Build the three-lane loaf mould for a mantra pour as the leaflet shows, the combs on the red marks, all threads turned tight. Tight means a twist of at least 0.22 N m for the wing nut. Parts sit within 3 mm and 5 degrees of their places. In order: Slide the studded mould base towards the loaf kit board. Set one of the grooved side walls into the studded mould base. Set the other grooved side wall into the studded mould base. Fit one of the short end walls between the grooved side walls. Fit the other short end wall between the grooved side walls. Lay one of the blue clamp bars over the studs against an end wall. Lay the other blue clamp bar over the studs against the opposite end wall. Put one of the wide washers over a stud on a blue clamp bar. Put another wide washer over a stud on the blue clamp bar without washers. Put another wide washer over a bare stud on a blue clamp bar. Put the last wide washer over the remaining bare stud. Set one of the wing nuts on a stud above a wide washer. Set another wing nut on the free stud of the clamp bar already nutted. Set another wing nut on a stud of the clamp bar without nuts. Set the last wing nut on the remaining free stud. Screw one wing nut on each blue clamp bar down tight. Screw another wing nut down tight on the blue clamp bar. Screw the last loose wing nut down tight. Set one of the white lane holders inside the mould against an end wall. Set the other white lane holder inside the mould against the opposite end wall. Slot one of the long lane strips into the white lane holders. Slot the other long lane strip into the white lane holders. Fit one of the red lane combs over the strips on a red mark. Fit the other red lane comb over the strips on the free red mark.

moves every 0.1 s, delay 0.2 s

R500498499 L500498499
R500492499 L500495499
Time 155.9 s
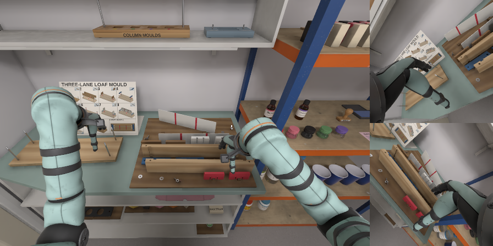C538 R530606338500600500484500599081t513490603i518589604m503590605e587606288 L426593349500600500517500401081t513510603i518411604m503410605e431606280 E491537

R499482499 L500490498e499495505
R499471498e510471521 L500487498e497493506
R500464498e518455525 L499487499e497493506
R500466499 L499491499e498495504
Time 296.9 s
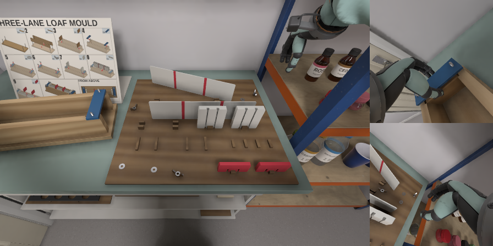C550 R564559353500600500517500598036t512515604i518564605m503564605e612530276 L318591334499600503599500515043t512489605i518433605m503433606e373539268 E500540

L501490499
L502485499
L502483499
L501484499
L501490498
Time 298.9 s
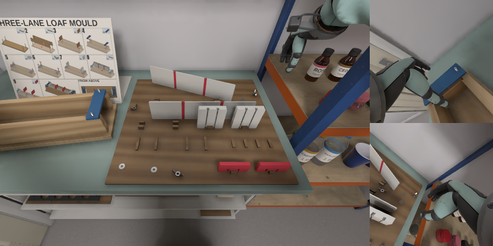C550 R564559353500600500517500598036t512515604i518564605m503564605e612530276 L318584334499600503599500515060t512510603i513411604m505463562e373537267 E500540

L511498497500506500500t500492501i500503501
L523499494500513500500t501489498i500508501
L535500490500521500500t501485492i500512495
L545500488500527500500t500487487i500512491
L552500487500531499500t500490489i500508489
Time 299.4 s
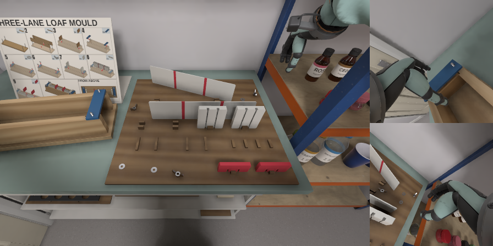C550 R564559353500600500517500598036t512515604i518564605m503564605e612529276 L325585333499600503600501502049t513502603i513417606m505463562e369533256 E500540

L556501487500534499500t500489493i500507489
L558501487499535499500t501490497i501509493
L558501486499534499500t501494499i501510496
L558501486499534499500t501496500i501508499
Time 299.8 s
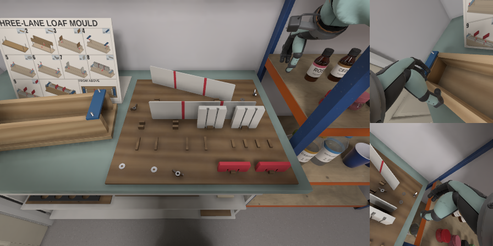C550 R564559353500600500517500598036t512515604i518564605m503564605e611530277 L347586328500600503589502455028t513487591i513431594m505463562e366528240 E500540

L558501486499535499500t500498500
L557501486499535499500t500499500
L557502487500535499500
L558502487500535499500t499502500i500501500
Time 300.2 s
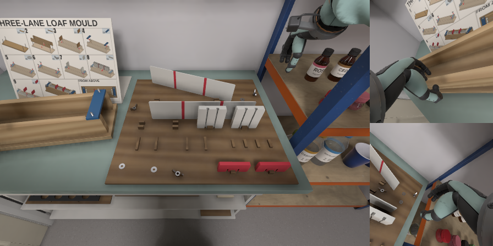C550 R564559353500600500517500598036t512515604i518564605m503564605e611530277 L373587322500600501555501417018t514482591i514440591m505463562e366525231 E500540

L558501487499535499500t499499499i500503499m500500499
L557501487499535499500t500500499i500501500m501500500
L558502487500535499500t501499500i500499500m500500501
L558502486500535499500m500500501
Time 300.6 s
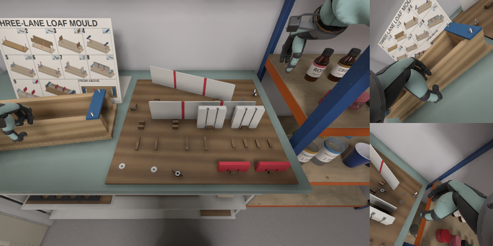C550 R564559353500600500517500598036t512515604i518564605m503564605e611530277 L397588317501600500506500400017t513482590i514442591m505463562e366524230 E500540

L557501486500535499500
L558501487500535499500
L558503487500535500500e503508536
L557508487500535500500
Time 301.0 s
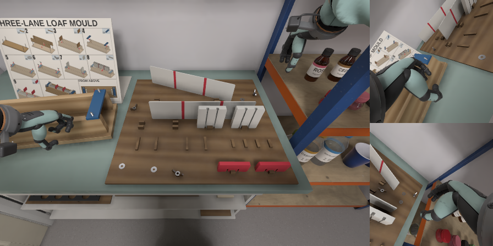C550 R564559353500600500517500598036t512515604i518564605m503564605e611530277 L419589312500600500461500408017t514481591i514440591m505463563e366525235 E500540

L554514488500533500500
L538527491500523499500
L522537494500513499500
L509533496500506499500
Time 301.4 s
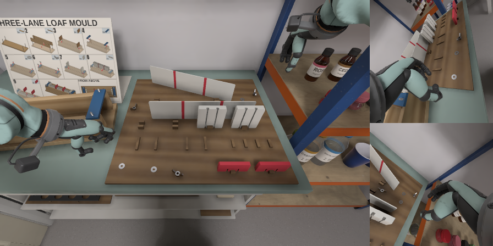C550 R564559353500600500517500598036t512515604i518564605m503564605e611530277 L445595307499600500418499442017t514481591i514440591m505463563e368532256 E500540

L503522497
L501511498
hold
L500499499
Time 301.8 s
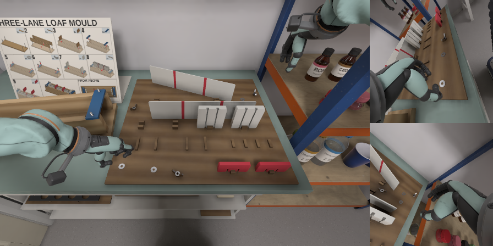C550 R564559353500600500517500598036t512515604i518564605m503564605e611529276 L449608305500600499414500449017t514481591i514440591m505463563e370538261 E500540

hold
hold
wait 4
L499499500
hold
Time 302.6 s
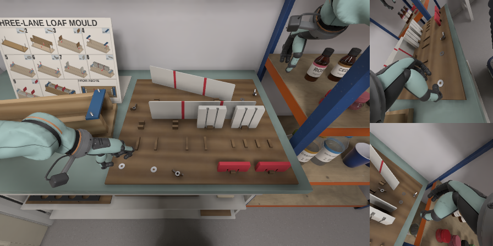C550 R564559353500600500517500598036t512515604i518564605m503564605e611530277 L449608305500600499414500449017t514481591i514440591m505463563e369538261 E500540

hold
hold
L500507498501501501500
L499514497
L499515498
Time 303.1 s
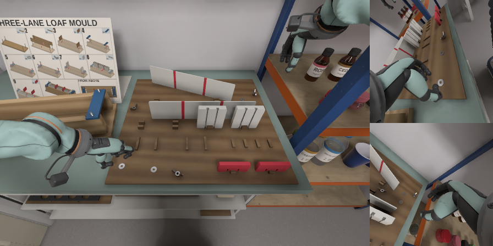C550 R564559353500600500517500598036t512515604i518564605m503564605e611530277 L449609306501600499414500449017t514481591i514440591m505463563e369538261 E500540

L500513499
L500508499
hold
Lt499500500
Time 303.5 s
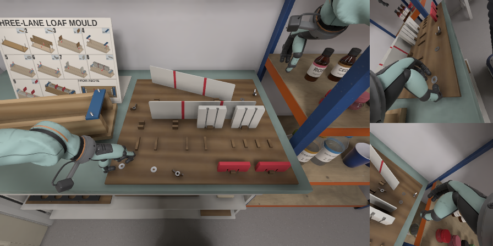C550 R564559353500600500517500598036t512515604i518564605m503564605e611530277 L449616305500600500414500450017t514481590i514440591m505463563e370542262 E500540

Lt500497500i500502501
Lt500495500i500504501
hold
Li500504501
